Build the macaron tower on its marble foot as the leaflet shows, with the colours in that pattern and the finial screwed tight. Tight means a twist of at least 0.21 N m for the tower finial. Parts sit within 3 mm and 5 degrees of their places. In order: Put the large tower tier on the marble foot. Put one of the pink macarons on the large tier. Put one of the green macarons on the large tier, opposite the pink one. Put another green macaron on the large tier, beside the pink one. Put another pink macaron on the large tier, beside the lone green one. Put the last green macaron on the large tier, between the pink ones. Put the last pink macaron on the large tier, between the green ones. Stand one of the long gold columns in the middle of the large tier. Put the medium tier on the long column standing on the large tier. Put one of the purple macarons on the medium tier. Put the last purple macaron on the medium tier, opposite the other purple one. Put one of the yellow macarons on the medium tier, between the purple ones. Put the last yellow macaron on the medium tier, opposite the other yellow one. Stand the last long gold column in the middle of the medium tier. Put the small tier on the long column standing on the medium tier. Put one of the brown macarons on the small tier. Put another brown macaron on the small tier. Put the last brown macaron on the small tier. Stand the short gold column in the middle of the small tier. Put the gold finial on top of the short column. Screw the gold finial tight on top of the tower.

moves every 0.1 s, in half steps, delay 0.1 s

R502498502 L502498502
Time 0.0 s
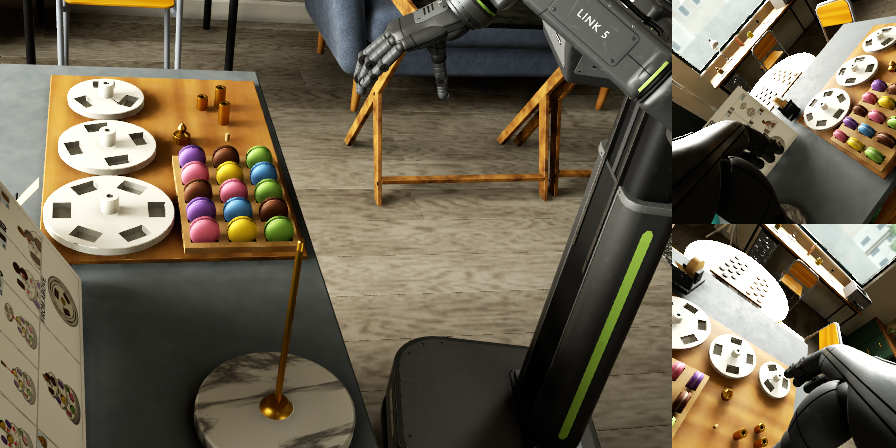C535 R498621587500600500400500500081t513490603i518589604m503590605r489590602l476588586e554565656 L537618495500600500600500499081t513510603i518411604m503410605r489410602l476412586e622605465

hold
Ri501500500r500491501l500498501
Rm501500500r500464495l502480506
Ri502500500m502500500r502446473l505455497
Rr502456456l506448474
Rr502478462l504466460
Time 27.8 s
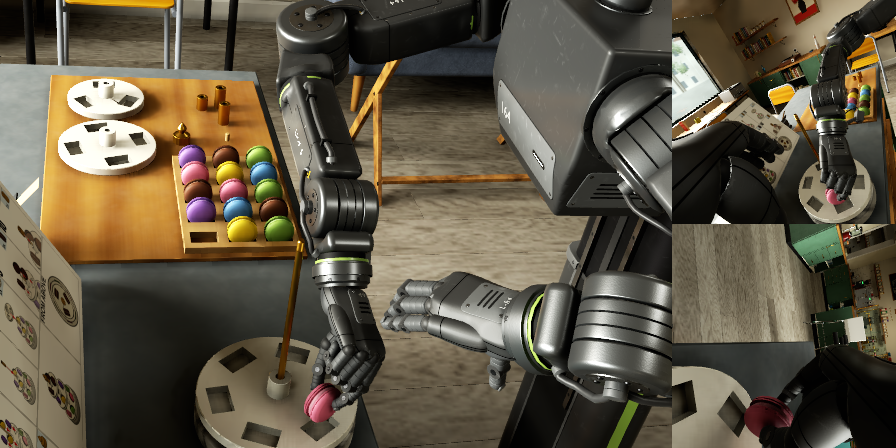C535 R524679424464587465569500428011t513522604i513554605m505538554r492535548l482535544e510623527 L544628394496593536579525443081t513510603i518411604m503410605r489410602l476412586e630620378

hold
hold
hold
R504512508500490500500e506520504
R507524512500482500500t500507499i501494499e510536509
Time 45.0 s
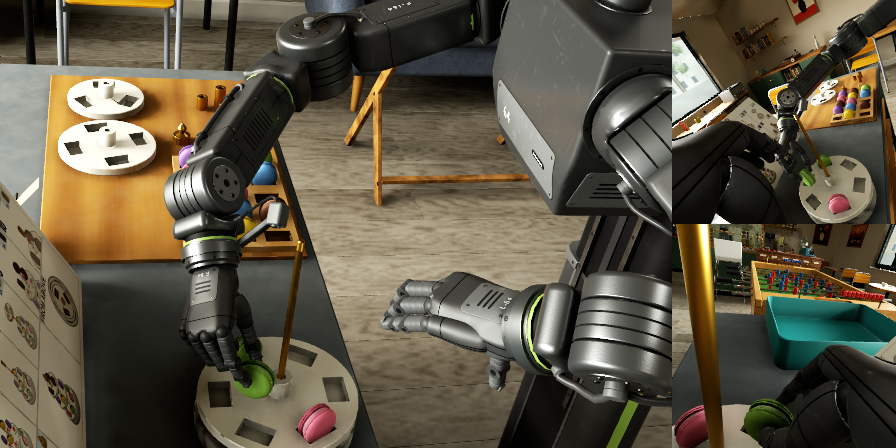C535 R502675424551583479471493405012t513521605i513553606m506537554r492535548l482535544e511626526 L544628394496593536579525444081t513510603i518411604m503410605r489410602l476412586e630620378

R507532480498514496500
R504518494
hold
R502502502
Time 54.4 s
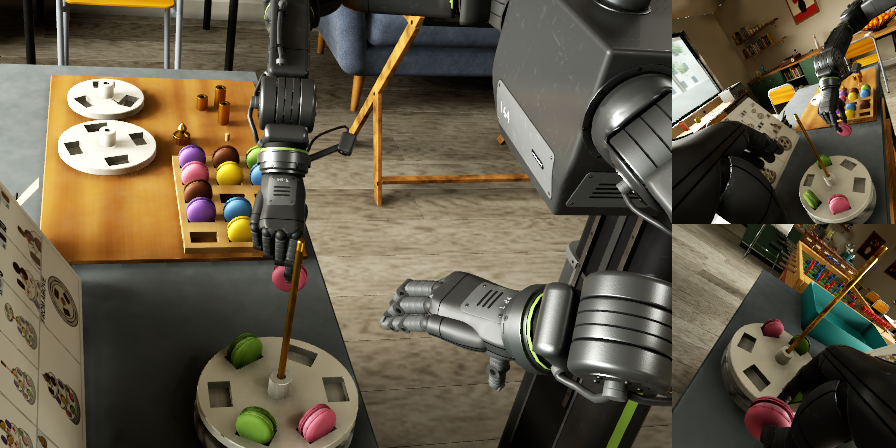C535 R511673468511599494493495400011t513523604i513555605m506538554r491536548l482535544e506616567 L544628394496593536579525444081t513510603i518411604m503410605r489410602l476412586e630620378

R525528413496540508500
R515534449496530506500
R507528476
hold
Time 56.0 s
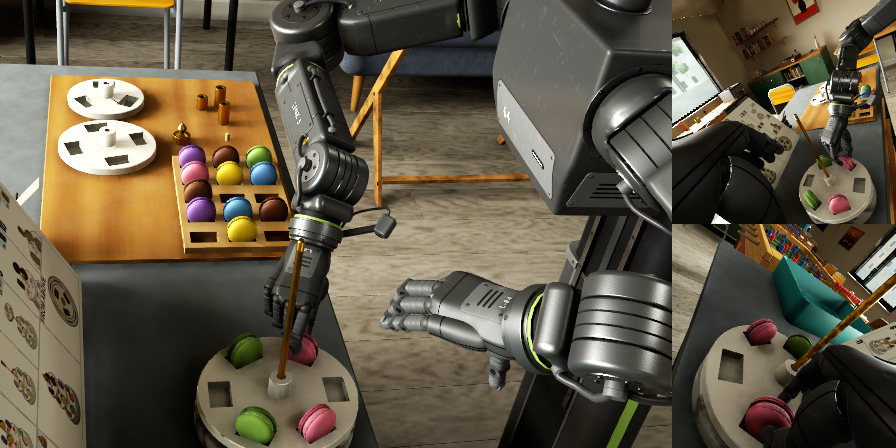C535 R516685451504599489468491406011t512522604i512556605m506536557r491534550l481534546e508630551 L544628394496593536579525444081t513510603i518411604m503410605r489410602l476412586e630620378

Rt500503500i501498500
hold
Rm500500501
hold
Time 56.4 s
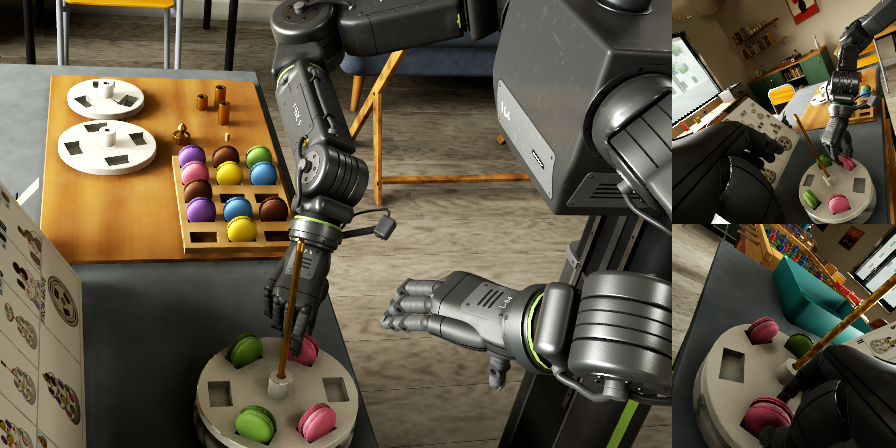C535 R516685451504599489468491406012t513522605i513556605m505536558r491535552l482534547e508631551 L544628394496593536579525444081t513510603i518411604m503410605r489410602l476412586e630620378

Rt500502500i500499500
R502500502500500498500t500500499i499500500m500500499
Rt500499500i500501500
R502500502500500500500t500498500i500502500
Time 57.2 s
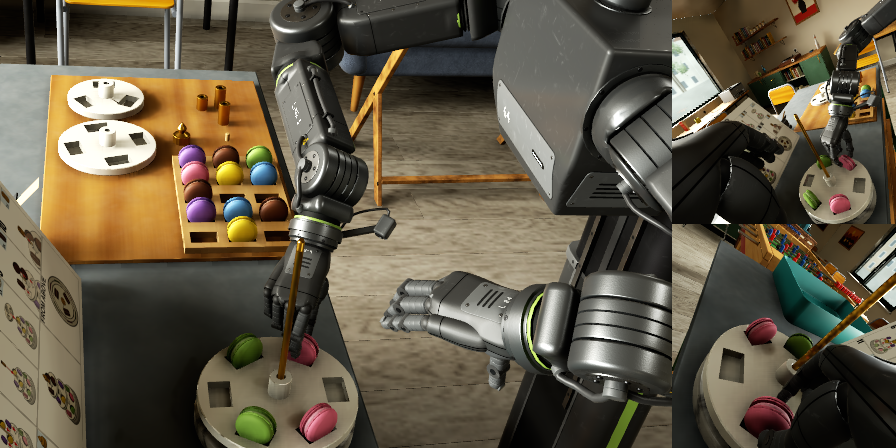C535 R516685451504599490468491406017t512518605i513560605m505536557r491535552l482534547e508630551 L544628394496593536579525444081t513510603i518411604m503410605r489410602l476412586e630620378

R494454534500490498500m500500504e488458531
R486458573502484496500r500500502l500499502e490448570
R477472615502478494500m500500502e498442608
R471486647504476494500e509438627
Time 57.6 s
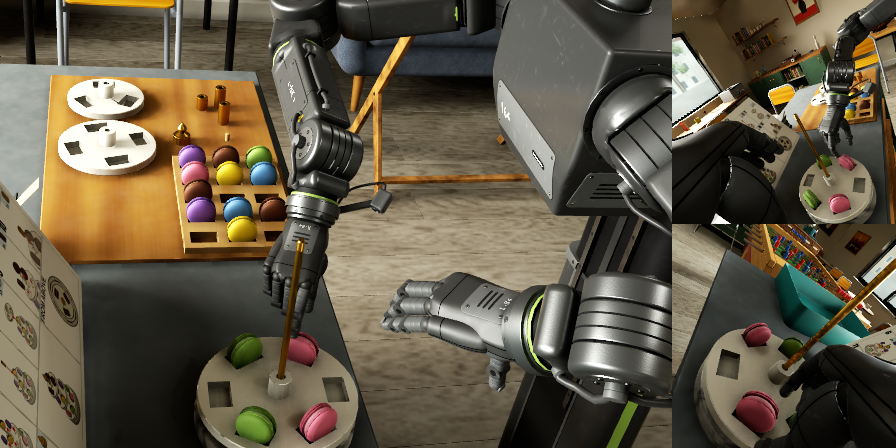C535 R514679457506599491474492404028t512511605i513567605m505536561r491535554l482533549e506624556 L544628394496593536579525444081t513510603i518411604m503410605r489410602l476412586e630620378

R470496663504476494500r500499501e522436640
R470502669504478494500
R470504669504480494500
R470506669504480496500
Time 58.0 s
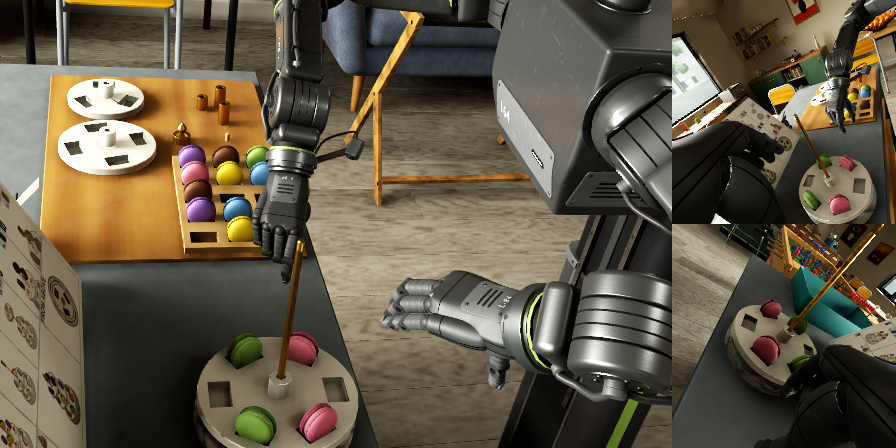C535 R510678483509599494486495401028t512511605i513567605m505536562r491534555l482532550e509615577 L544628394496593536579525444081t513510603i518411604m503410605r489410602l476412586e630620378

R472506669504482496500
R472506671504482498500
R474504671504482500500
R474504673502482502500
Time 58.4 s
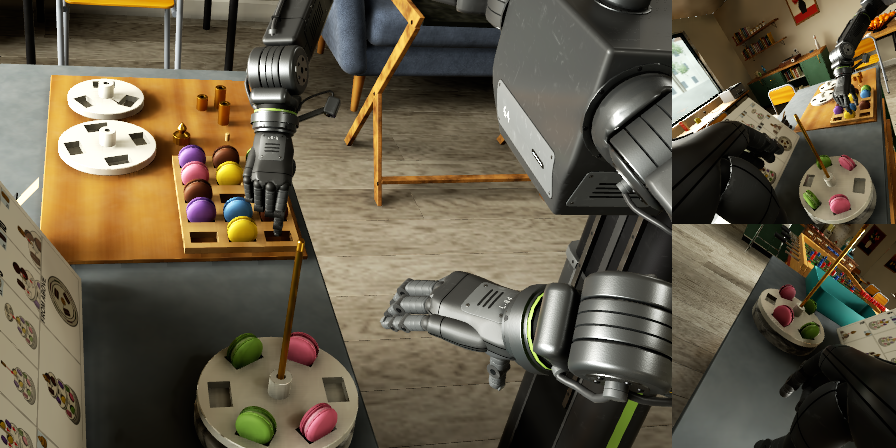C535 R505679509511599497496497400028t512511605i513567605m505536562r491534555l482532550e520611598 L544628394496593536579525444081t513510603i518411604m503410605r489410602l476412586e630620378

R474504673502482504500e591494583
R476504673502482504500e584486569
R474502671502482506500
R476502671502482508500
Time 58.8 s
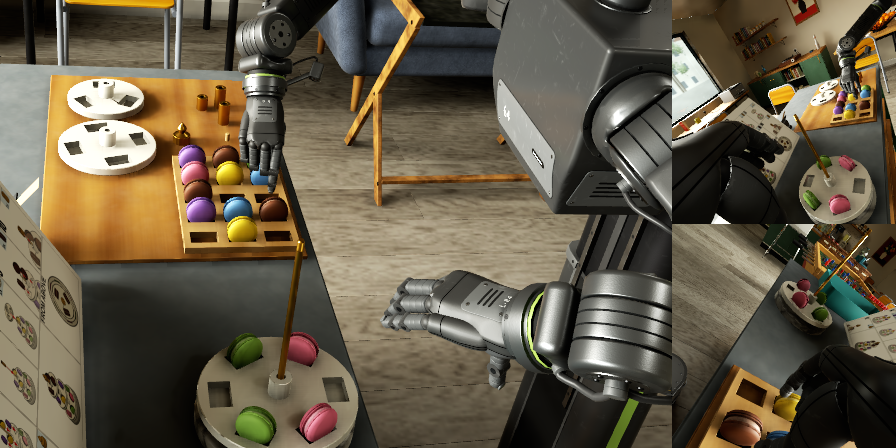C535 R500680536508600498506498400028t512511605i513567605m505536562r491534555l482532550e534611612 L544628394496593536579525444081t513510603i518411604m503410605r489410602l476412586e630620378

R478504663501482510500
R481508647501482510500
R487514619501482510500
R491524584504484508500
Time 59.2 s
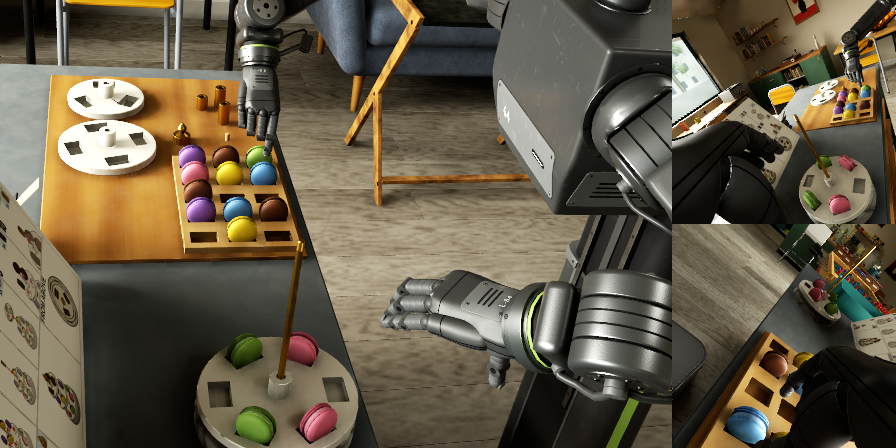C535 R496681561503600499515498401028t512511605i513567605m505536562r491534555l482532550e546609619 L544628394496593536579525444081t513510603i518411604m503410605r489410602l476412586e630620378

R495524552504486506500
R498518526
hold
hold
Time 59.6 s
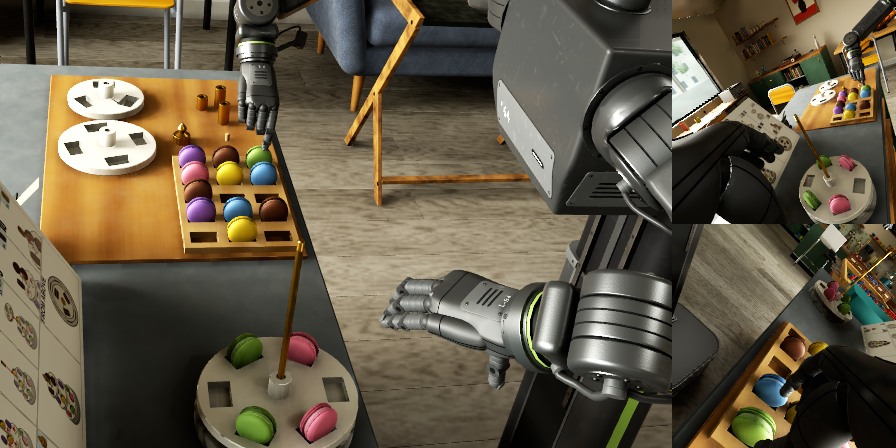C535 R495684569500600500522500402028t512511605i513567605m505536562r491534555l482532550e548610620 L544628394496593536579525444081t513510603i518411604m503410605r489410602l476412586e630620378

hold
R502500500
R502504500t500503500i499497500
R500520498t500505500i499495500
R500538496t500505500i500495500
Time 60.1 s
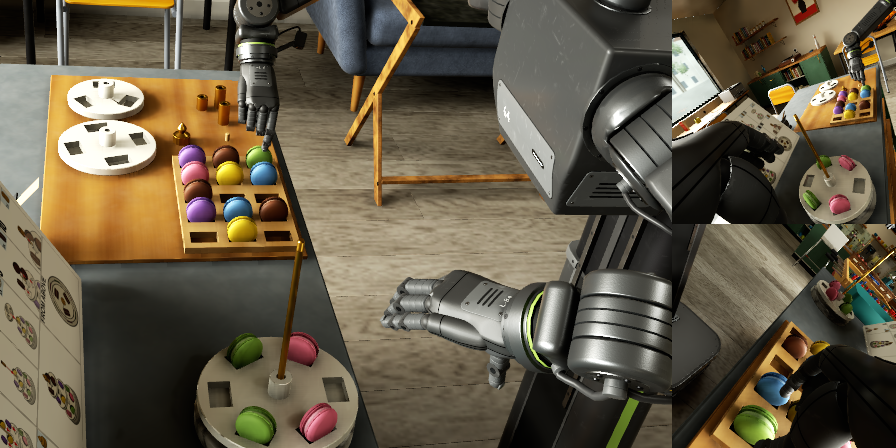C535 R495685570500600500523500403026t512512605i513566605m505536562r491534555l482532550e547610620 L544628394496593536579525444081t513510603i518411604m503410605r489410602l476412586e630620378

R500542496t500505500i500495500
R502536496t500505500i500495500
R502522498t500505500i500495500
Rt500505500i500495500
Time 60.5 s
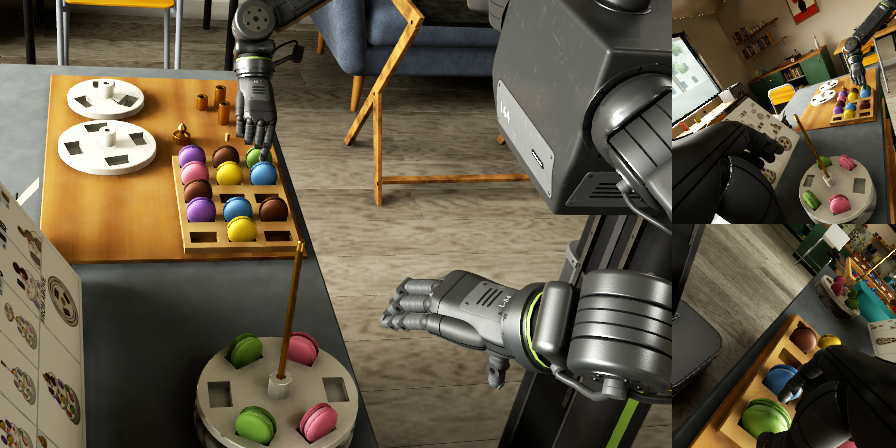C535 R495691569500600500523500403017t513518605i513560605m505536562r491534555l482532550e545611619 L544628394496593536579525444081t513510603i518411604m503410605r489410602l476412586e630620378

Rt500506500i500495500
Rt500506500i500495500
Rt500501500i500494500
R502496498t500505499i500495499
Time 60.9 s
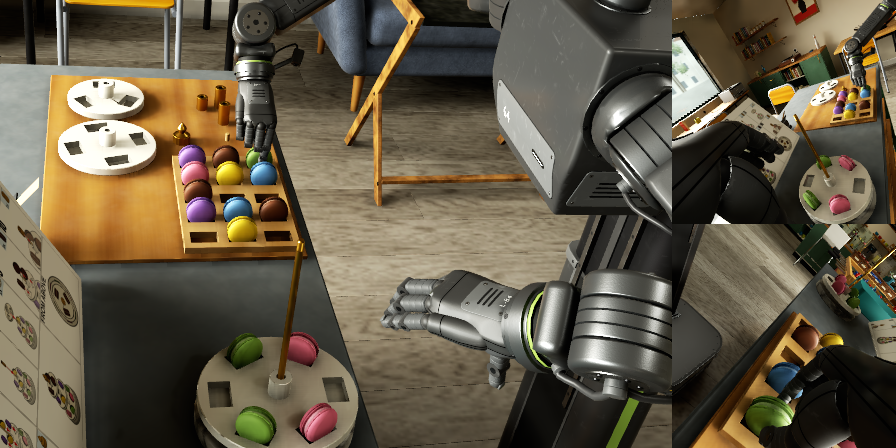C535 R495692569500600500523500403011t513522605i513556606m505536562r491534555l482532550e545612619 L544628394496593536579525444081t513510603i518411604m503410605r489410602l476412586e630620378

R502476498t501509497i501492497m500500498r500500498l501501498
R504452496498496504500m500500497
R513426477491478516500t501512497i502491498r500500497
R525414451482458529500m500500497l500500498
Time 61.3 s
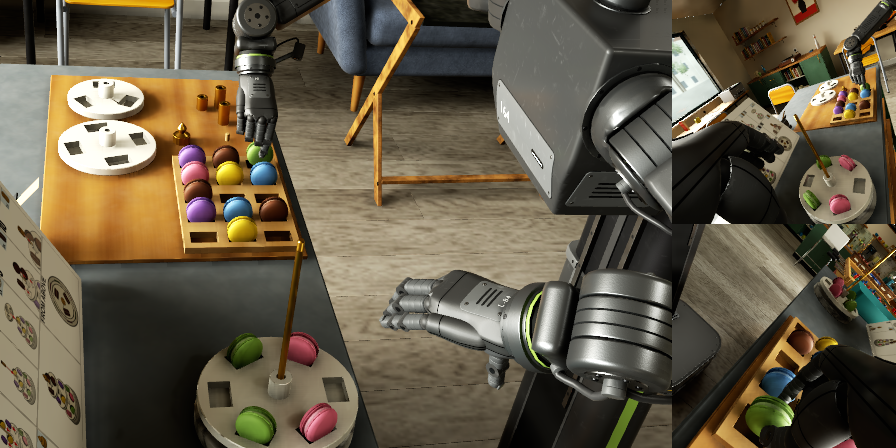C535 R495687568499600500524500403010t513523605i513555605m505536560r491534554l482533548e546611619 L543628394496593536579525444081t513510603i518411604m503410605r489410602l476412586e630620378

R537424414474440539500t500510498i501490498m500500497r500500498
R545442380465430544500
R550464357461428542500m500500497r500500498l501501498e471502486
R553478343460428536500e447510473
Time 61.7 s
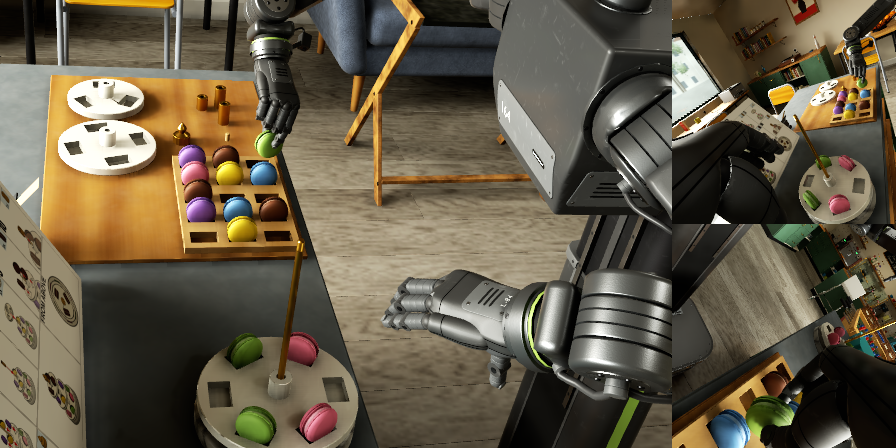C535 R500676554481597483553495415010t512523605i512555606m505536557r491534552l482533546e549609621 L544628394496593536579525444081t513510603i518411604m503410605r489410602l476412586e630620378

R554486337460432530500e428516460
R552492333463436524500t501510498m500501499r500501498l500501499
R550494331467440520500
R548494329469442516500
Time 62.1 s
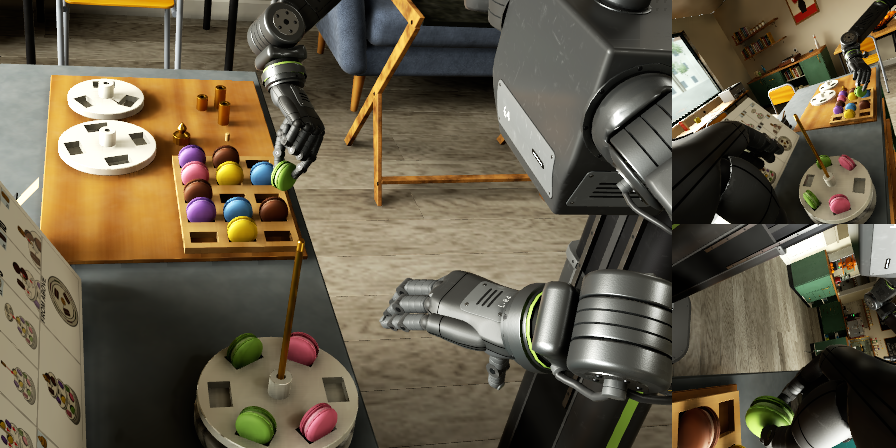C535 R507673527477587456581492442010t512523605i512555606m505537555r492534550l482535544e539611616 L544628394496593536579525444081t513510603i518411604m503410605r489410602l476412586e630620378

R546496326471446514500e394540394
R546496326475448511500e395540376
R544496326479450509500e400536358
R542496324481452509500e411538345
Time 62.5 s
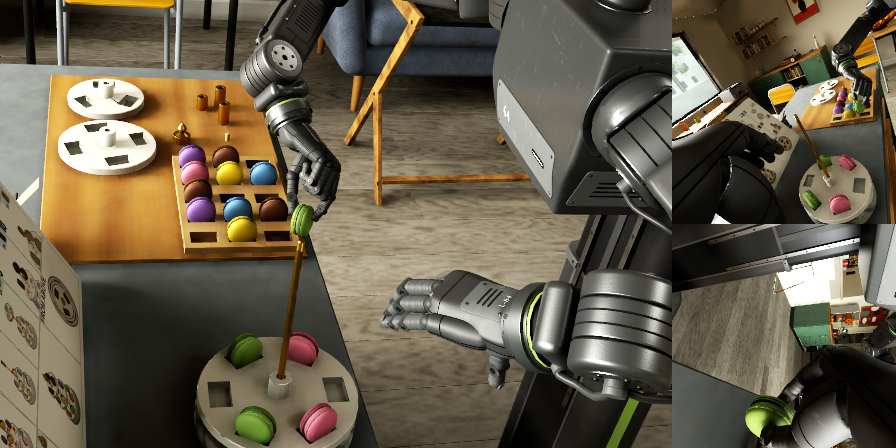C535 R515673499488578439595492470010t512523605i512555606m505537555r492534549l482535544e523617600 L544628394496593536579525443081t513510603i518411604m503410605r489410602l476412586e630620378

R540496324486454507500e424534329
R540498324488456507500e439530318
R540502324492458508500e457528309
R538506326494462508500e475524304
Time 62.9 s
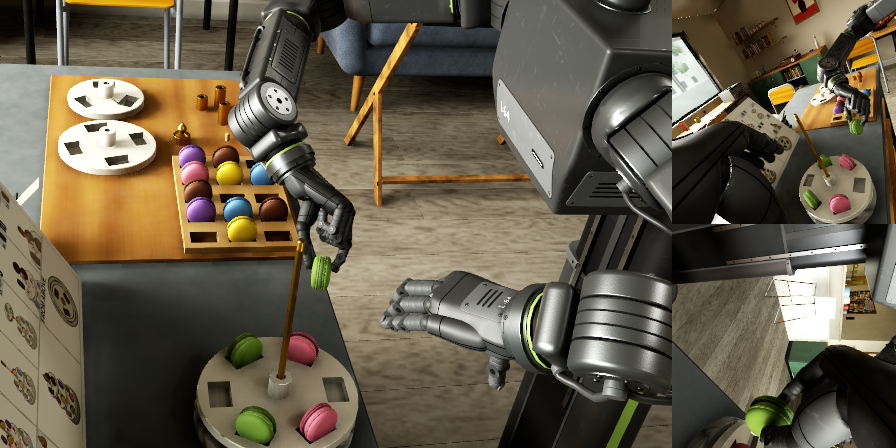C535 R521672471502573431600494496010t512523605i512555606m505537555r492534549l482535544e509623574 L544628394496593536579525444081t513510603i518411604m503410605r489410602l476412586e630620378

R535516340496464508500e497526313
R530528364498468506500e514524331
R522538405498476506500e521526375
R513542443496484504500e521524417
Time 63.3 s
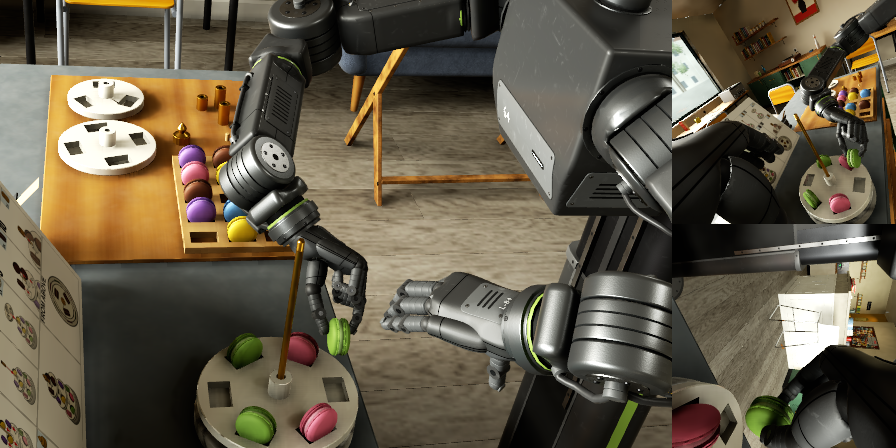C535 R526675446514572432599497517010t512523605i512555606m505537555r492535549l482535544e507627545 L544628394496593536579525444081t513510603i518411604m503410605r489410602l476412586e630620378

R508534474e514520459
hold
hold
hold
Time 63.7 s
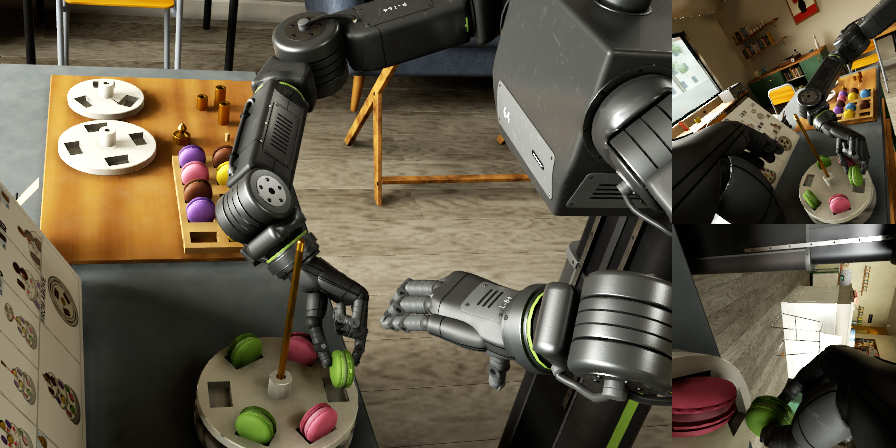C535 R527680441516571431598499522010t512523605i512555606m505537555r492535549l482535544e510630535 L544628394496593536579525444081t513510603i518411604m503410605r489410602l476412586e630620378

hold
hold
R500512502t501508498i501491498r500501499
R496524504i501492498r500501500l500499500
R496530504t501507498m500500501r500500501l500499501
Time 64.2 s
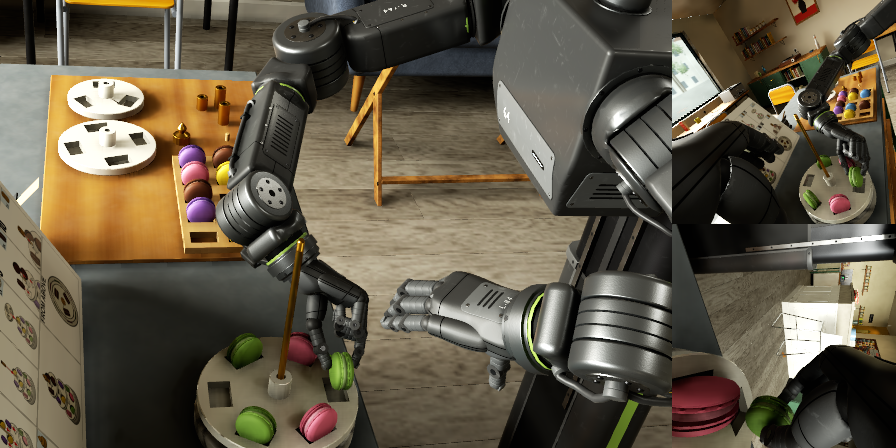C535 R527681441516571431598499522011t512523605i512555606m505537555r492535549l482535544e510630534 L544628394496593536579525444081t513510603i518411604m503410605r489410602l476412586e630620378

R498528502i501493498m500500502
R500520502t500506499r500500502l500500502
R502514502m500500502
Ri501494499
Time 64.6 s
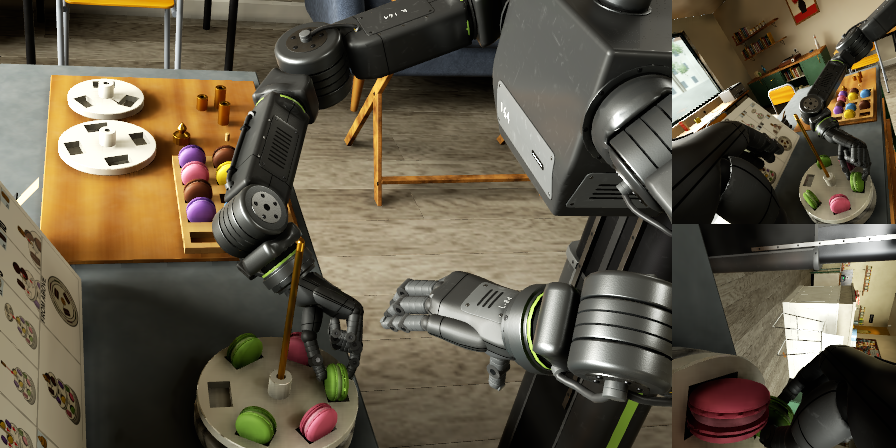C535 R527686441516571431598499522011t513522605i512555606m505537556r492535550l482534546e511633534 L544628394496593536579525444081t513510603i518411604m503410605r489410602l476412586e630620378

Rr500499501l501499501
Rt501506499m500500501
hold
Rm500500501
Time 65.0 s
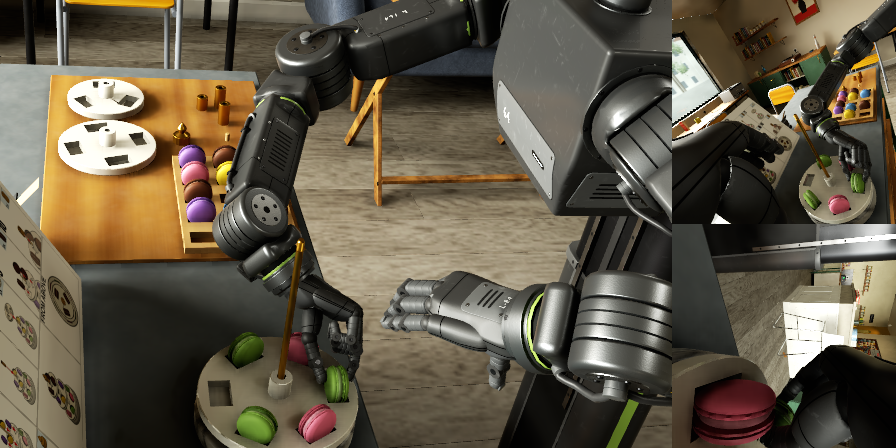C535 R527687441516571431598499522011t512523605i513556606m505537557r492534551l482533547e511634533 L544628394496593536579525444081t513510603i518411604m503410605r489410602l476412586e630620378

hold
hold
hold
hold
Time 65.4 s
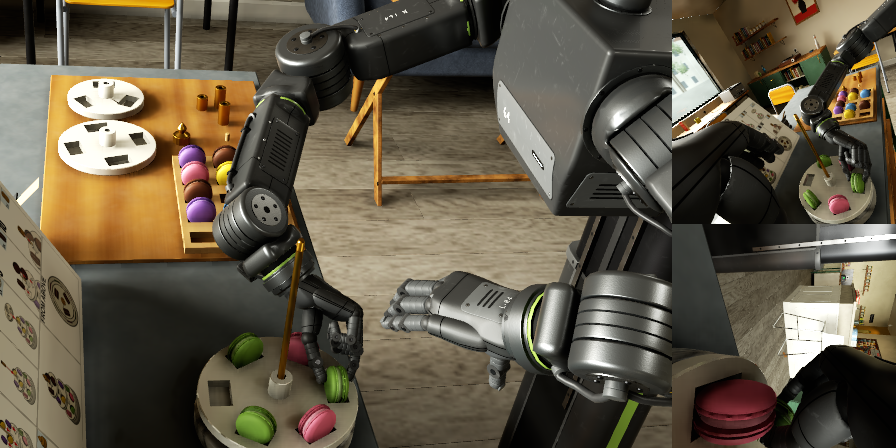C535 R527687441516571431598499522011t512523605i513556606m505537558r492534552l482533547e511634533 L544628394496593536579525444081t513510603i518411604m503410605r489410602l476412586e630620378

hold
hold
hold
hold
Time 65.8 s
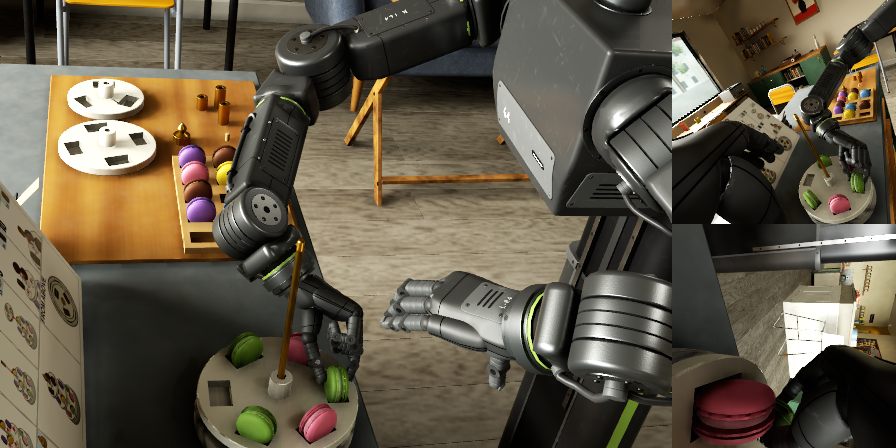C535 R527687441516571431598499522011t512523605i513556606m505537558r492534552l482533547e511634533 L544628394496593536579525444081t513510603i518411604m503410605r489410602l476412586e630620378

hold
hold
hold
hold
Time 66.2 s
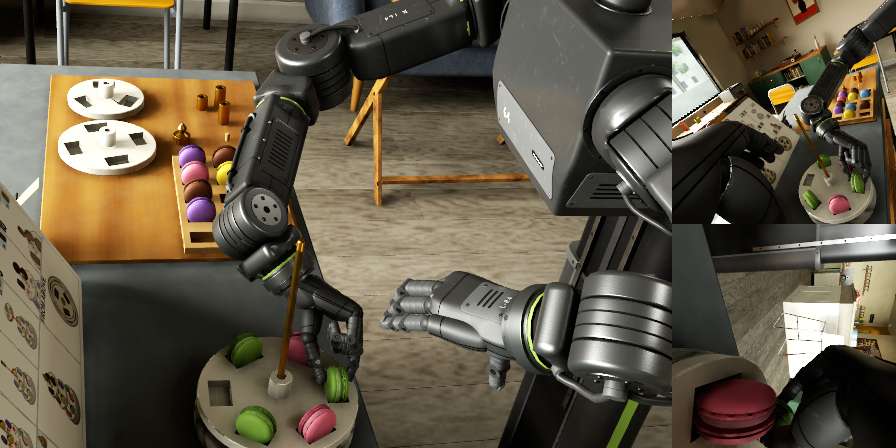C535 R527687441516571431598499522011t512523605i513556606m505537558r492534552l482533547e511634533 L544628394496593536579525444081t513510603i518411604m503410605r489410602l476412586e630620378

hold
hold
hold
Rm500500501r500500501
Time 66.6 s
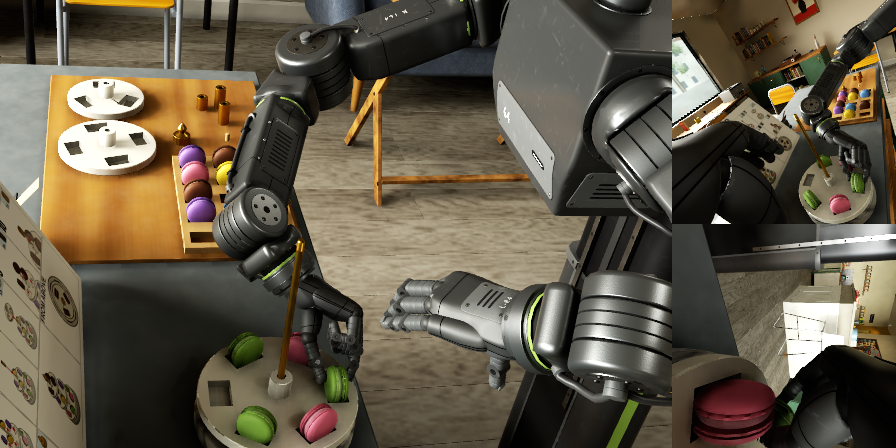C535 R527687441516571431598499522011t512523605i513556606m505537558r492534552l482533547e511634533 L544628394496593536579525444081t513510603i518411604m503410605r489410602l476412586e630620378

hold
hold
hold
hold
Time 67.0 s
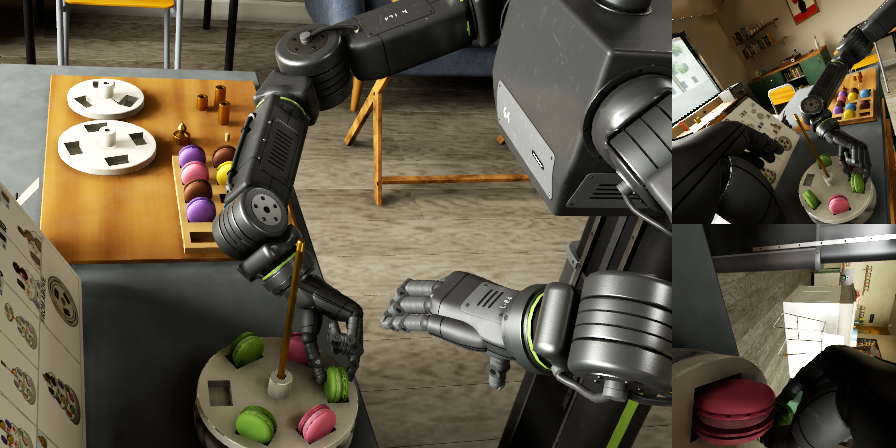C535 R527687441516571431598499522011t512523605i513556606m505537559r492534552l482533547e511634533 L544628394496593536579525444081t513510603i518411604m503410605r489410602l476412586e630620378

hold
hold
hold
hold
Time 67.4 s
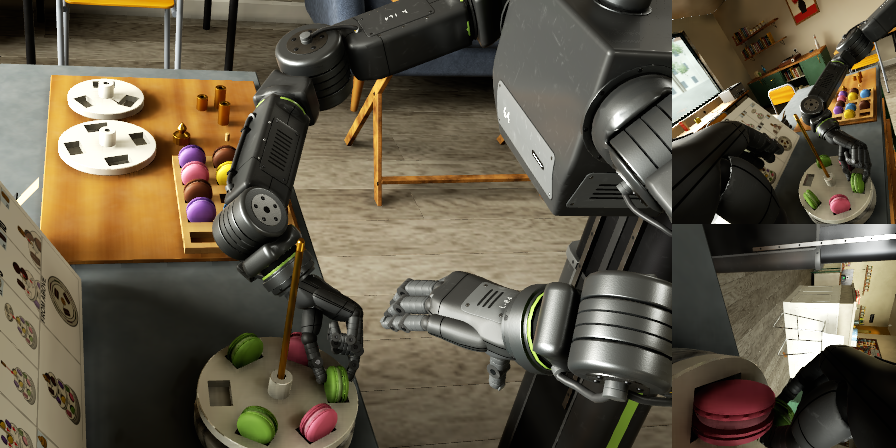C535 R527687441516571431598499522011t512523605i513556606m505537559r492534552l482533547e511634533 L544628394496593536579525444081t513510603i518411604m503410605r489410602l476412586e630620378

hold
hold
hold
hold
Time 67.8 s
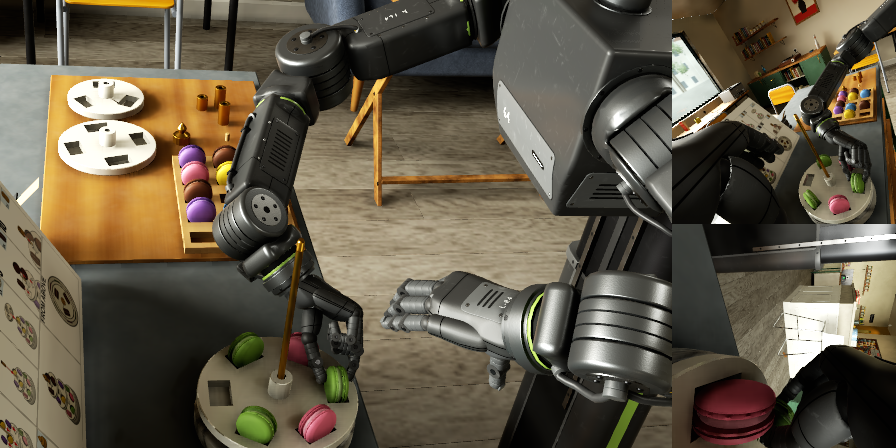C535 R527687441516571431598499522011t512523605i513556606m505537559r492534552l482533547e511634533 L544628394496593536579525444081t513510603i518411604m503410605r489410602l476412586e630620378

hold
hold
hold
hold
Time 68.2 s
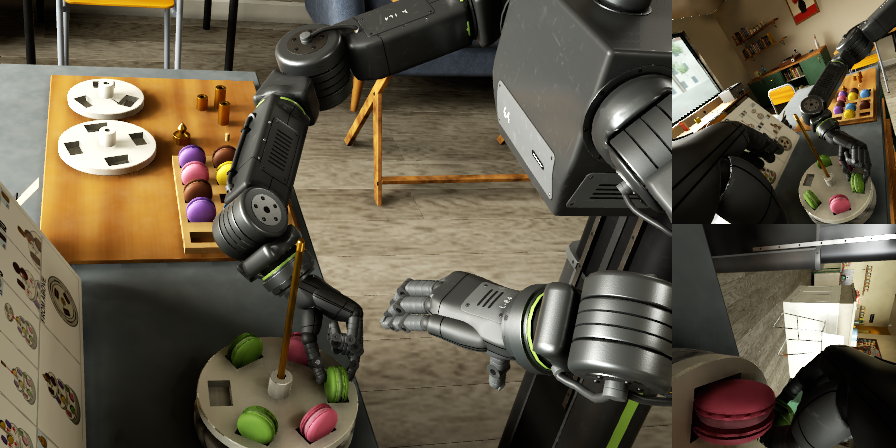C535 R527687441516571431598499522011t512523605i513556606m505537559r492534552l482533547e511634533 L544628394496593536579525444081t513510603i518411604m503410605r489410602l476412586e630620378

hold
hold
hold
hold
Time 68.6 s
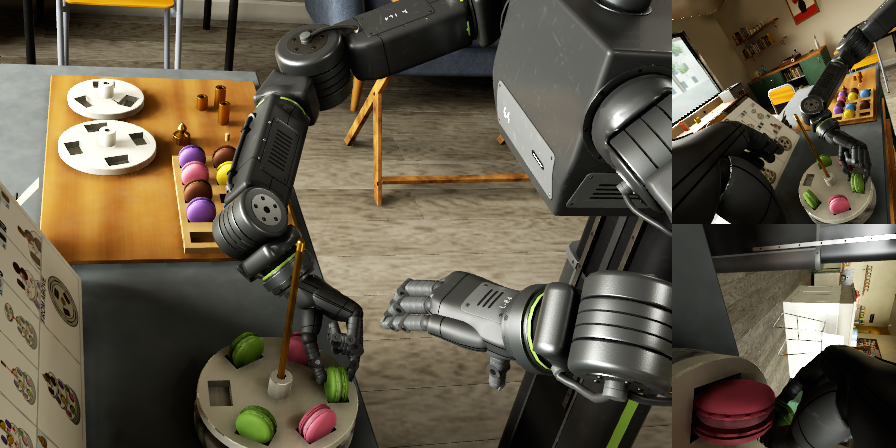C535 R527687441516571431598499522011t512523605i513556606m505537559r492534552l482533547e511634533 L544628394496593536579525444081t513510603i518411604m503410605r489410602l476412586e630620378

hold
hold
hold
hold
